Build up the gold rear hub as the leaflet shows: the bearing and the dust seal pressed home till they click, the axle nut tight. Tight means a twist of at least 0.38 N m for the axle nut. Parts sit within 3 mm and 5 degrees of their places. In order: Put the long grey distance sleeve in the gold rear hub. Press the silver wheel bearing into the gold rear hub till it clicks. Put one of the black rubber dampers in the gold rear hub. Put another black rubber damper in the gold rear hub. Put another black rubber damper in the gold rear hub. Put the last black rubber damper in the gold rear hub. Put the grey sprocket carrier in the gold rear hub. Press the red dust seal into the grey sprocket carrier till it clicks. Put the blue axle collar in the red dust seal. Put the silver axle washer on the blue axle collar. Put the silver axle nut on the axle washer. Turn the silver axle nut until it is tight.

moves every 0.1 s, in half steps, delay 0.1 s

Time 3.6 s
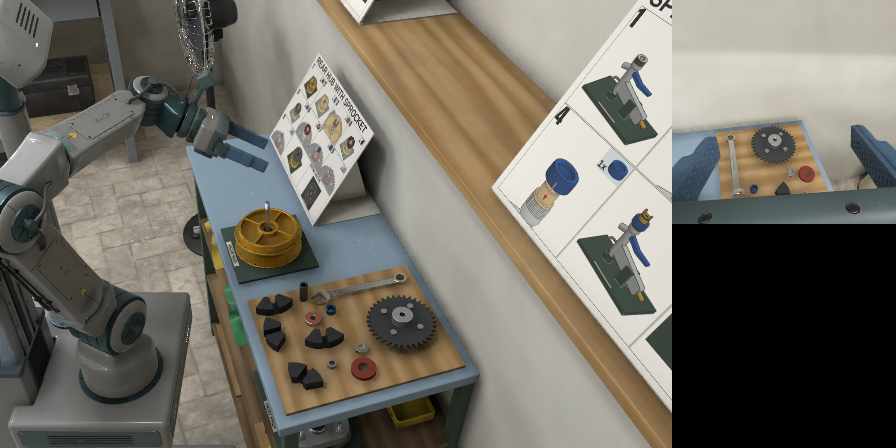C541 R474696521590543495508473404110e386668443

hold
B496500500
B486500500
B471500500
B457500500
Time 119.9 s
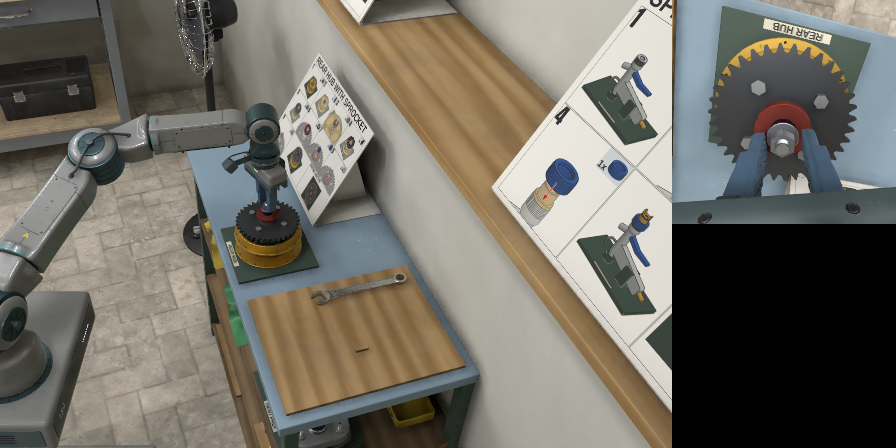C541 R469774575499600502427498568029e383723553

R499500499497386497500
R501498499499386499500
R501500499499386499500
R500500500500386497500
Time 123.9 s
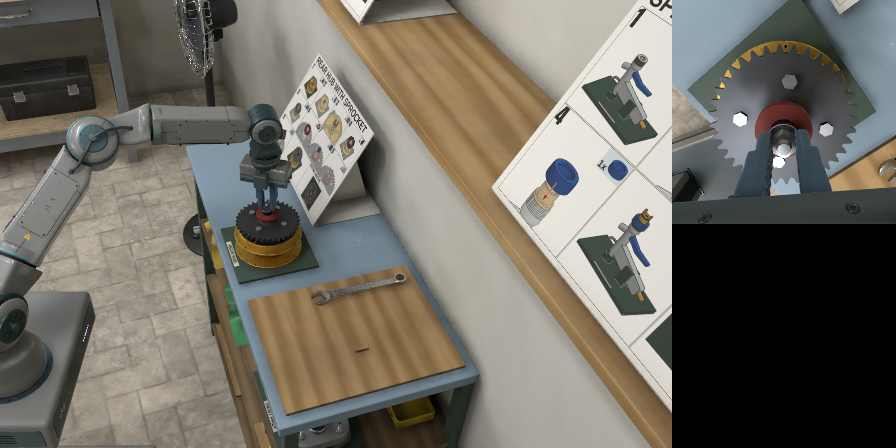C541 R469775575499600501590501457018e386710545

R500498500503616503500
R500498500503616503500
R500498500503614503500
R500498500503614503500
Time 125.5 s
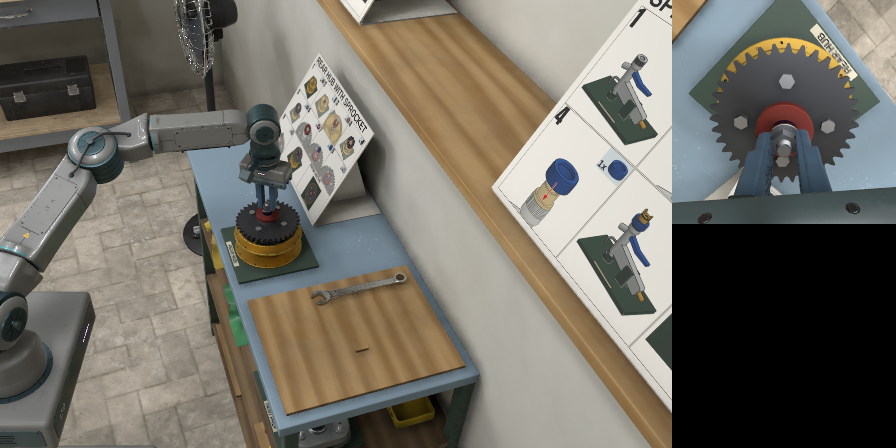C541 R469775575500600501414499550018e383723553

R497498500503608503500
R497498500503570503500
R497498500501528501500
hold
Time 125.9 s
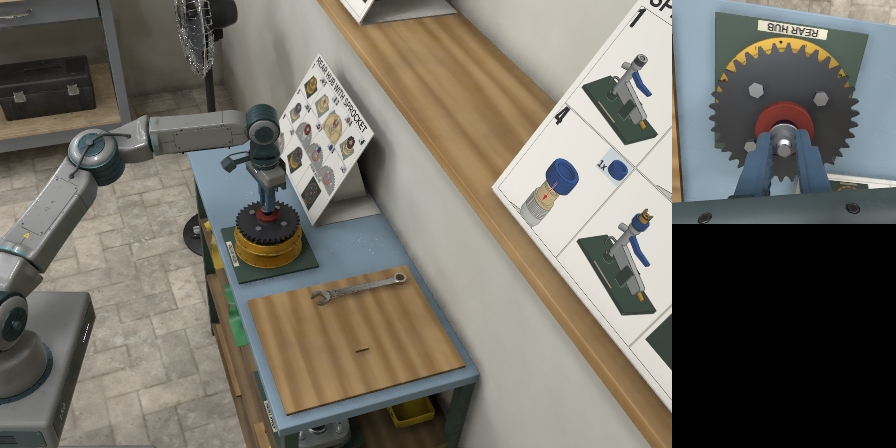C541 R469775575500600501450499586018e383724554

hold
R497498500501500501514
R497498500501500501511
hold
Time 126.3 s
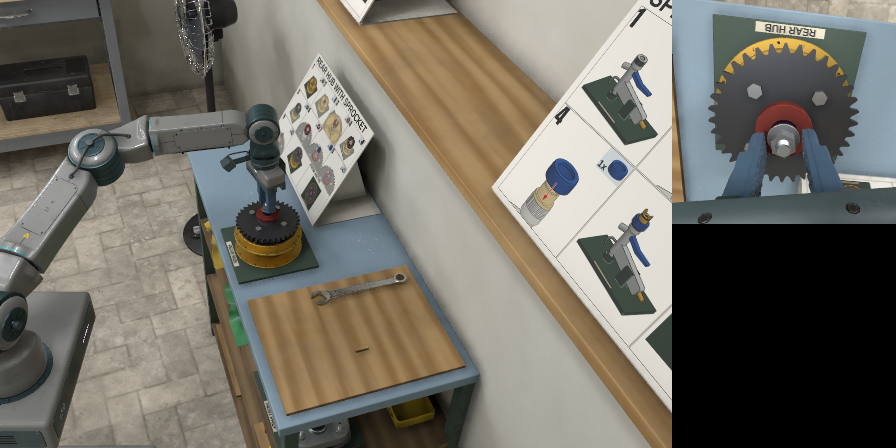C541 R469775575500600502450499587029e383724554

R501500499
R501500499500492500500
R501500499500454500500e501502499
R500500500499414499500
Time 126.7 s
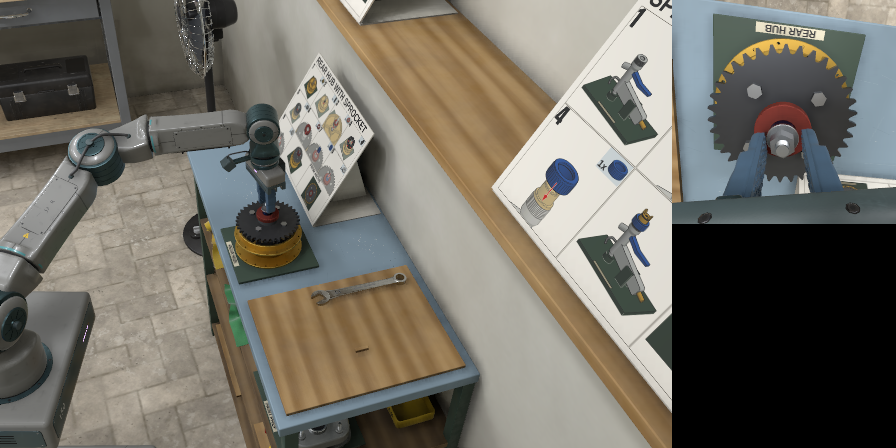C541 R469775575499600502440498580029e383724554

R501500499499390499500
R500498500497386497500
R500500497497386497500
R499500501500386497500
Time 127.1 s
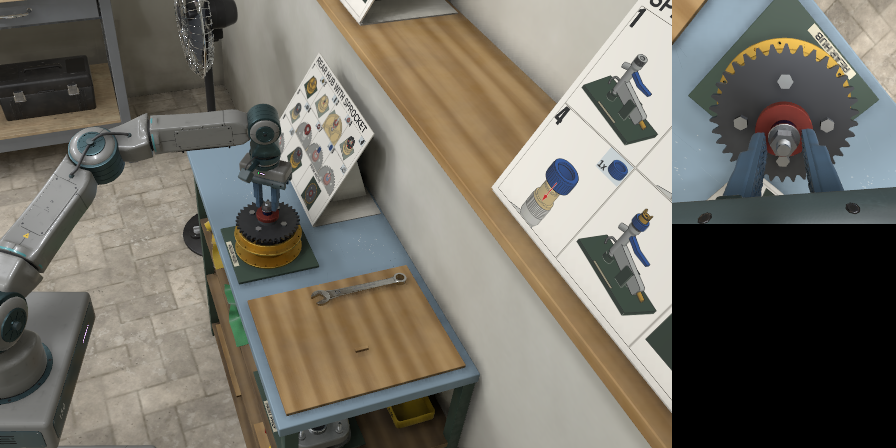C541 R469775575499600501401499515029e383722553

R500500500500386497500
R501498499499386499500
R500500500497384497500
R500500500499384499500e498490493
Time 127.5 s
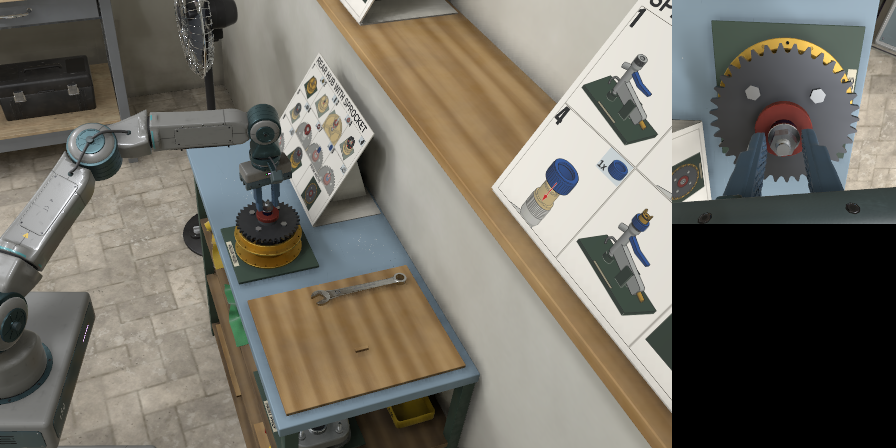C541 R469775575499600501421500439029e384718551

R500500497500386497500
R501500499500386497500
R501500499498386496500
R500498500497386497500
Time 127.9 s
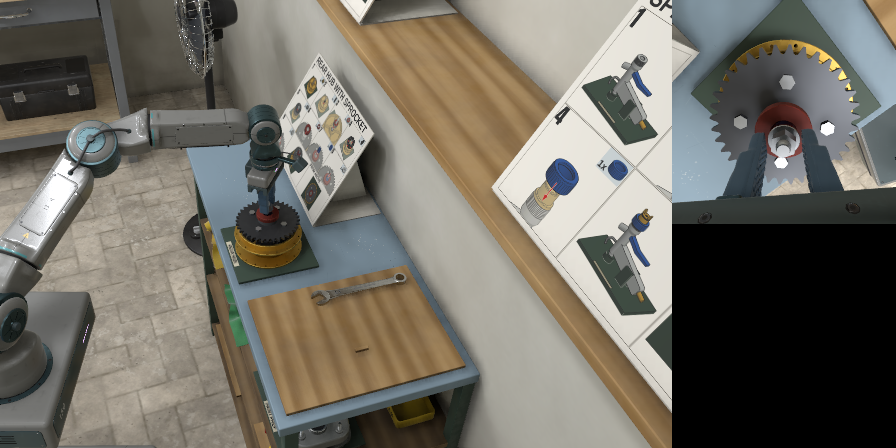C541 R469775575499600502490502401029e384715549

R499500499499386499500
R500498500499386499500
R501500499500386497500
R500500500500386497500
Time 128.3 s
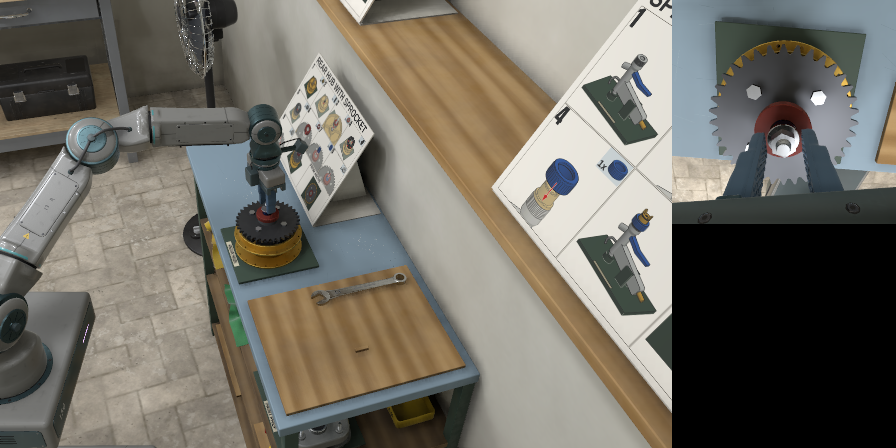C541 R469775575499600501564502424029e385711546

R501500499499386499500
R499498499499386499500e504488490
R500498500500386497500
R500500500500386497500
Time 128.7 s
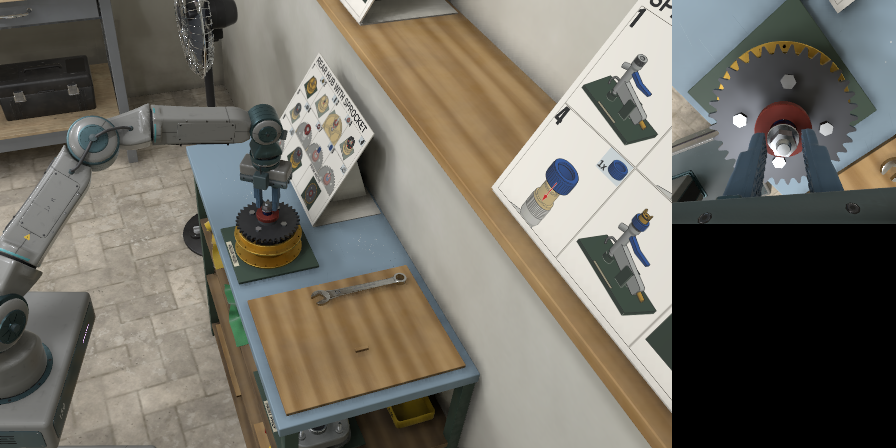C541 R469775575499600502600501493029e386708544

R500500500499384499500
R500500500499384499500
R500500500500386497500
R500500497500394497500
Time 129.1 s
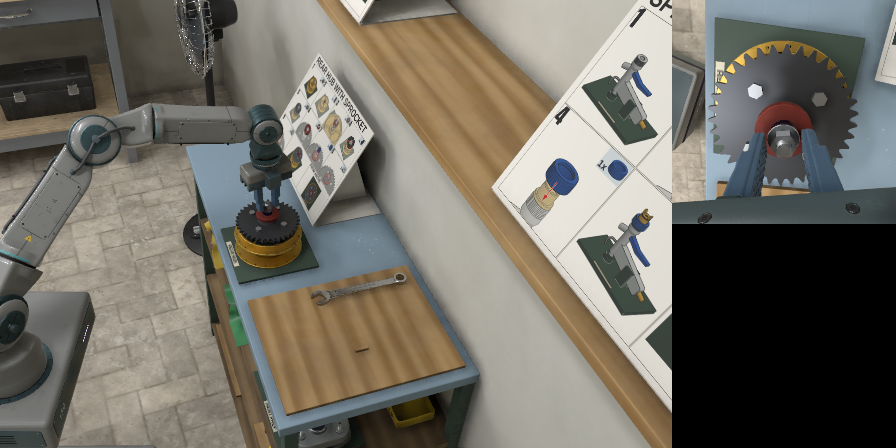C541 R469775575499600502574499568029e388705540

R500500497499430499500
hold
hold
R499500501500500500471
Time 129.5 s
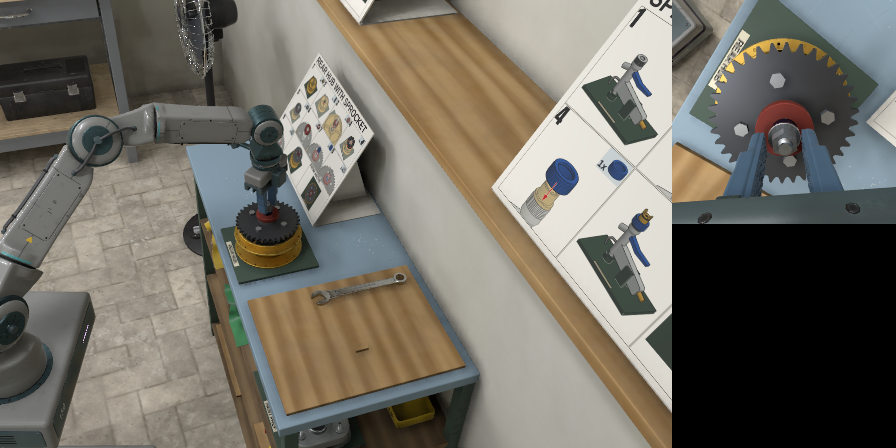C541 R469775575499600501550499587029e389703539

hold
hold
hold
R499500499500508500500
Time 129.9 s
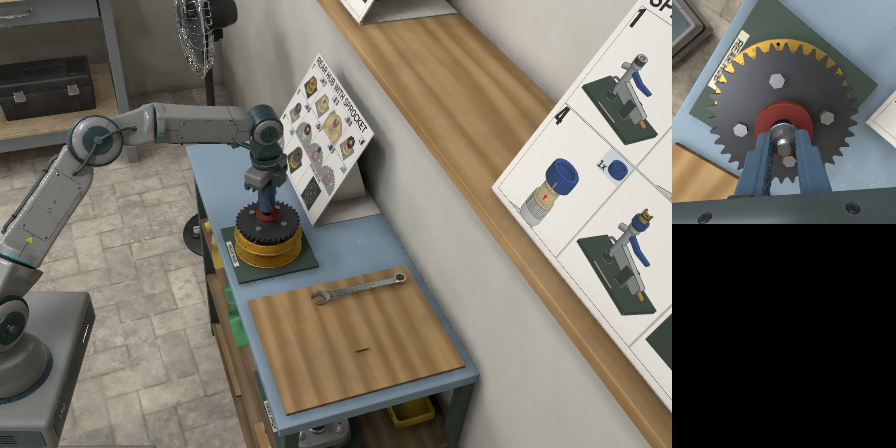C541 R469775575499600501549499587018e389703539

R499500499501546501500
R499500499501588501500
R499500499501612501500
R500498500501616501500
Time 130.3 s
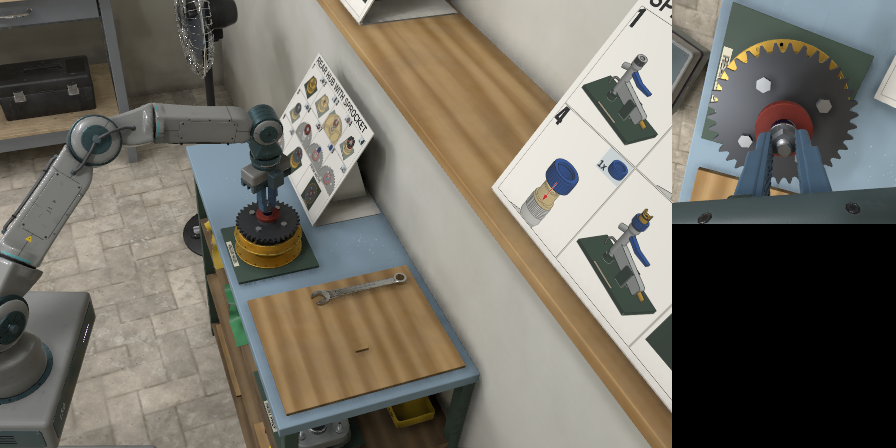C541 R469775575499600501585500552018e388705541

R500498500503616503500
R500498500503616503500e489522520
R500498500501616501500
R500498500501616501500
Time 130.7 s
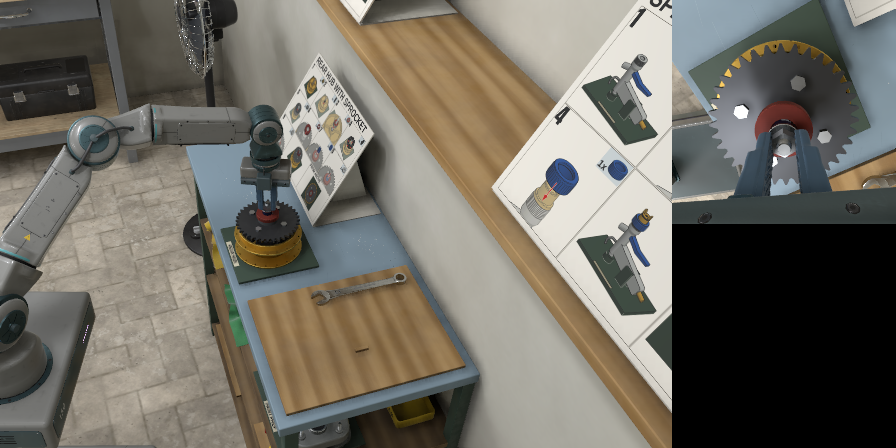C541 R469775575499600501596501474018e386709545

R500498500501616501500
R500498500501616501500
R500498500501616501500
R500498500503616503500
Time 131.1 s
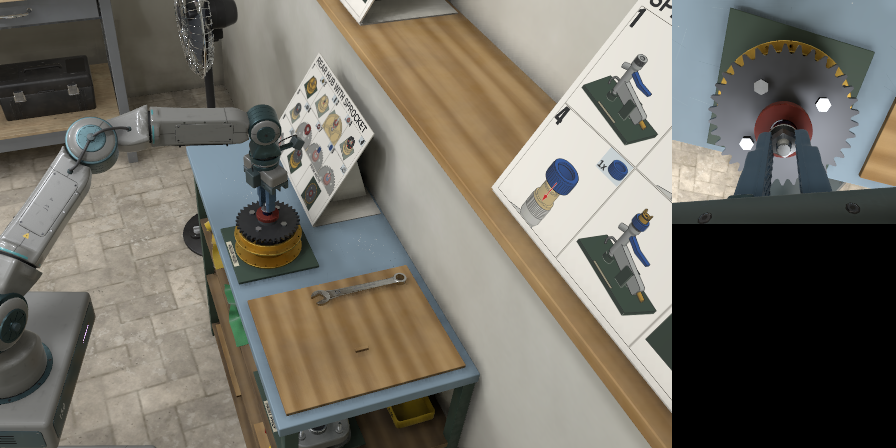C541 R469775575500600501547501412018e384713548

R500498500503616503500
R500498500503616503500
R500498500503616503500
R500498500503616503500
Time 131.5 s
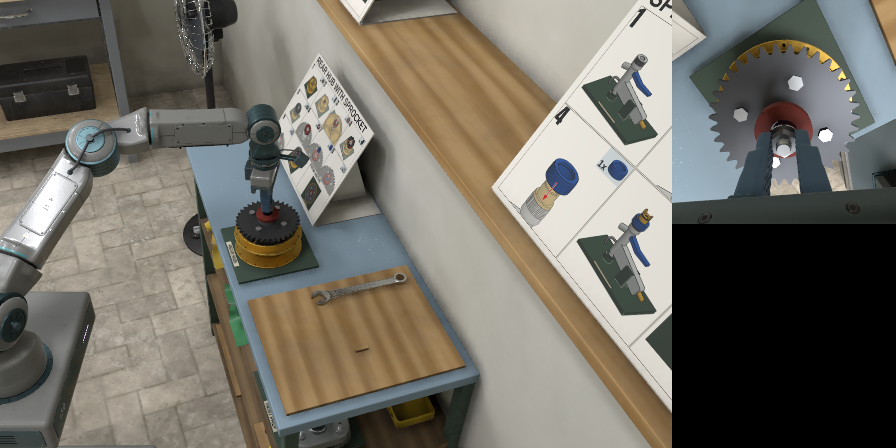C541 R469775575500600501468500405018e384716550

R500498500504616501500
R500498500504616501500
R500498500504616501500
R500498500504616501500e500520511
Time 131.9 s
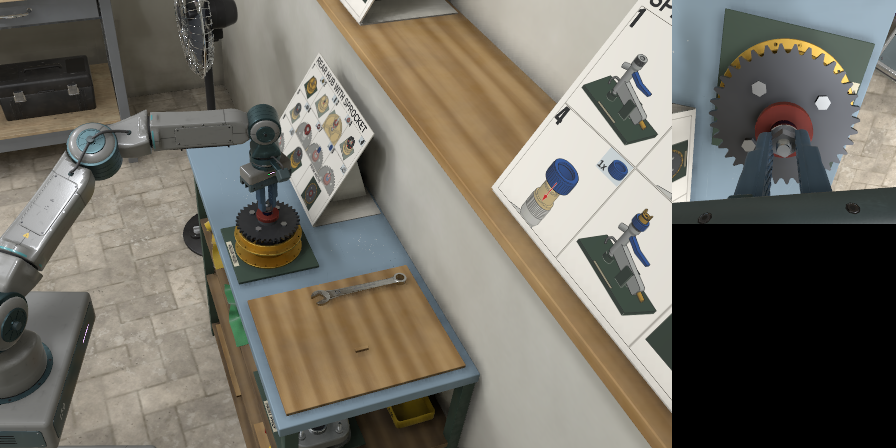C541 R469775575499600501409500458018e384719552

R499498499503616503500
R499498499501612501500
R499498499501602501500
R499498499501590501500
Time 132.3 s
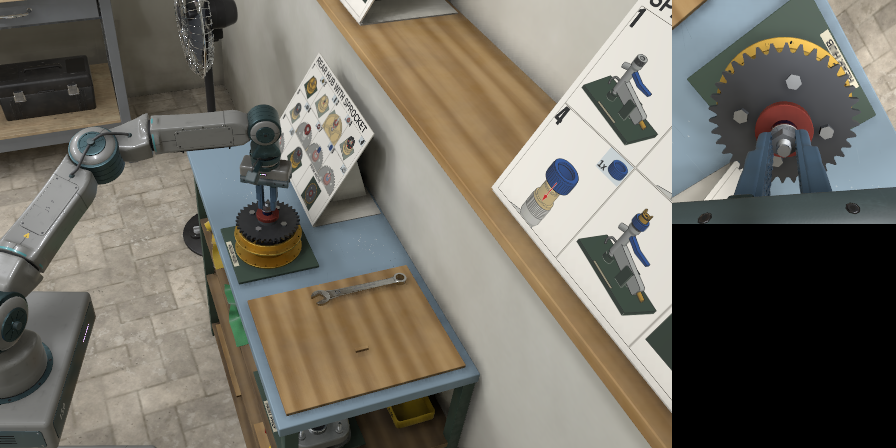C541 R469775575499600501406499534018e383723553

R499498499501578501500
R499498499501566501500
R499498499501542501500
R497498500501520501500
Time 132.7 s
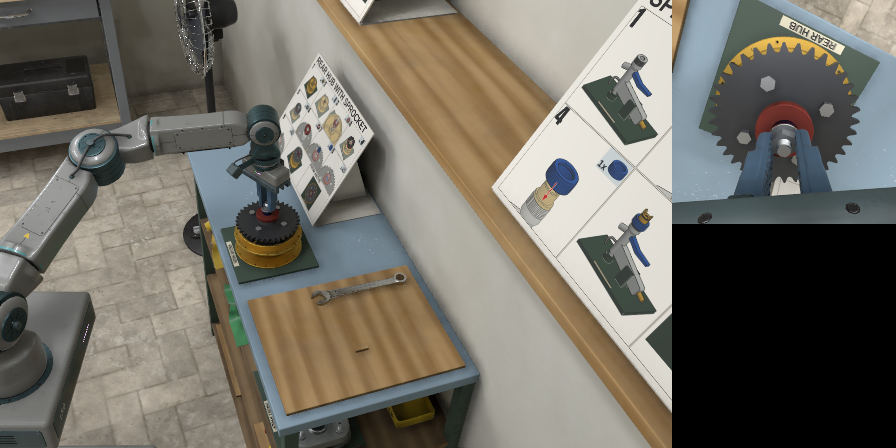C541 R469775575500600502429499571018e383724554

hold
hold
R497498500500504500514
hold
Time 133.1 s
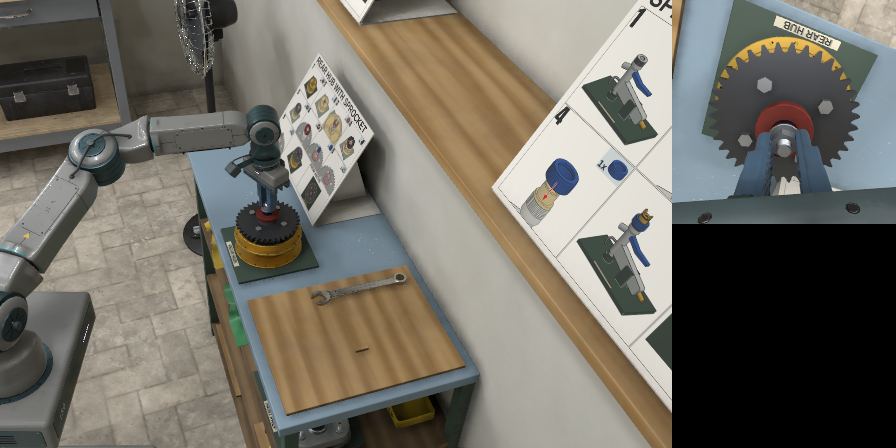C541 R469775575500600502431499572030e383724554

hold
hold
R501496499
R500480497
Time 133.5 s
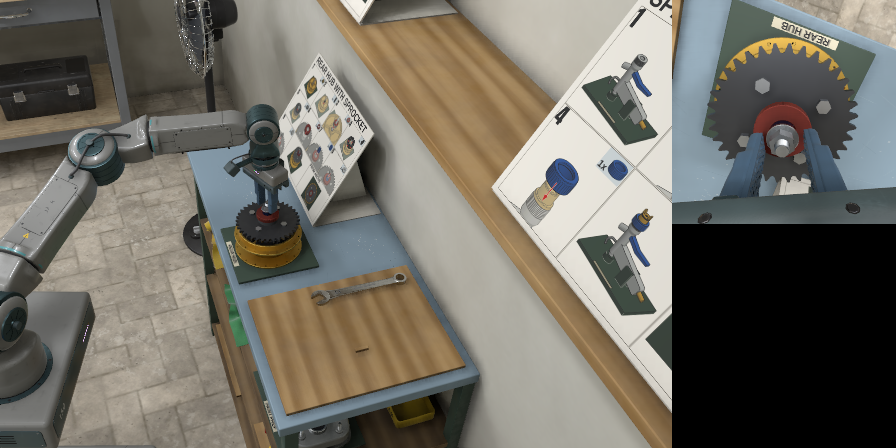C541 R469775575500600502431499573032e383724554

R498458496500500500540
R490430490500500500540
R483410484500500500536
R474402478
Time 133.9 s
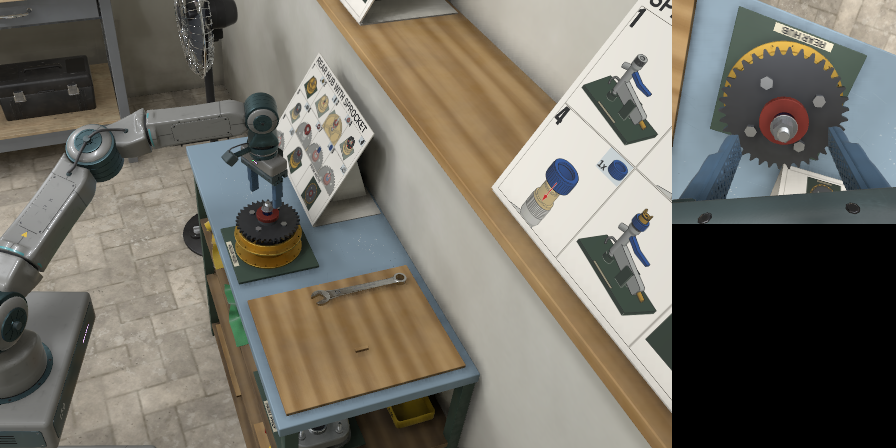C541 R467762574500600502431499573080e382718551

R471408475
R475430479
R484454485
R493478493
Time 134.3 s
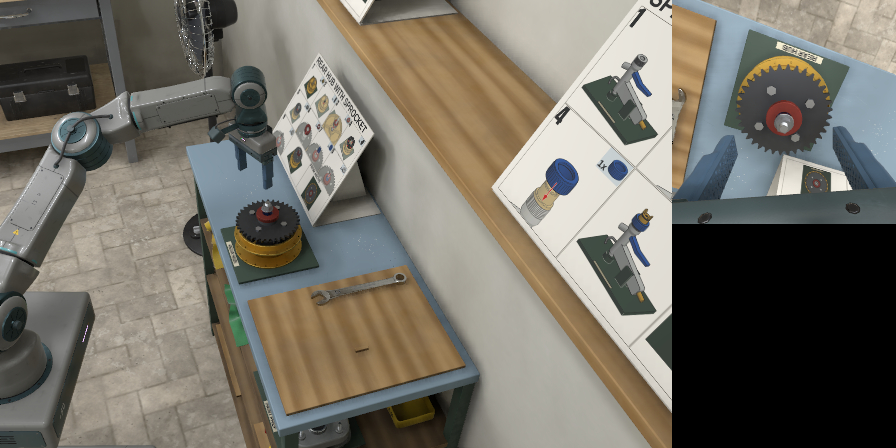C541 R462748570500600502431499573080e379710549

hold
R500498500
hold
hold
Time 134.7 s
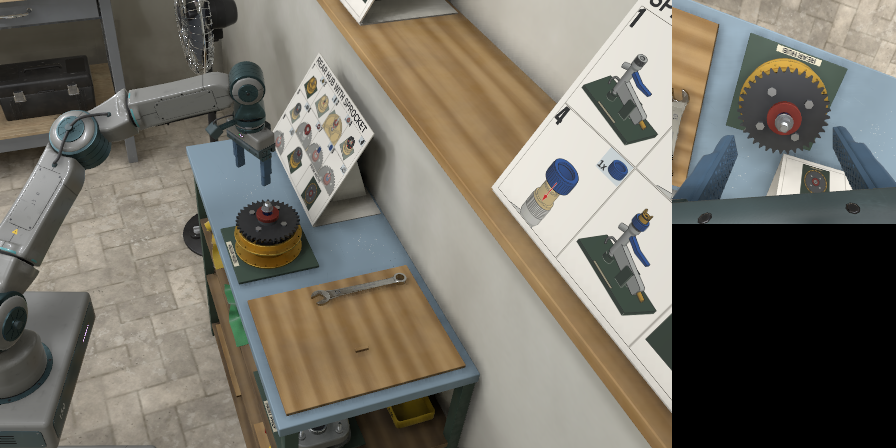C541 R462746570500600502431499573080e379709548

hold
hold
hold
hold
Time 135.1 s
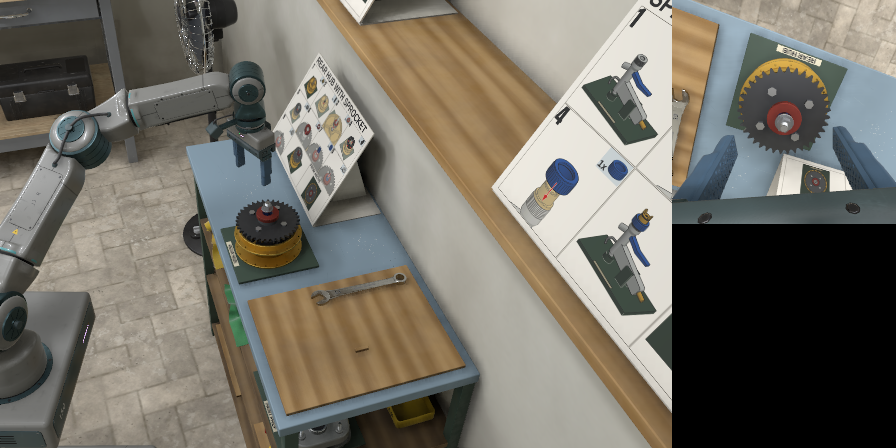C541 R462746570500600502431499573080e379709548

hold
hold
hold
hold
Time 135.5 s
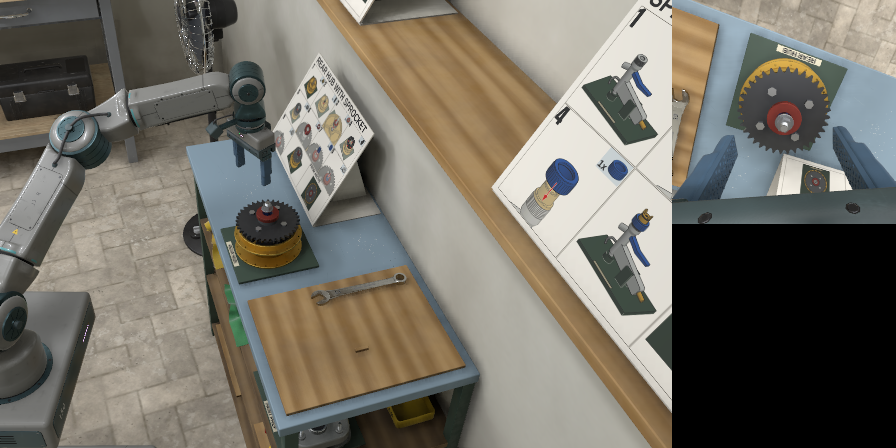C541 R462746570500600502431499573080e379709548

done
